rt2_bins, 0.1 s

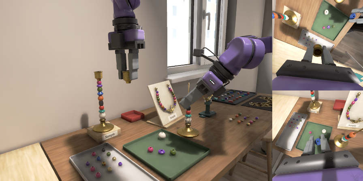R 438 122 168, 68 20 -71, 30 -96 1, 23. L 551 263 267, 0 0 -100, -99 -12 0, 30. Base. Camera 192 621 332, 66 -72 -22, -74 -67 -5

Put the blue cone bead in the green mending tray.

0 125 135 110 129 129 132 204 128 128 128 128 128 128 255 128 128 128
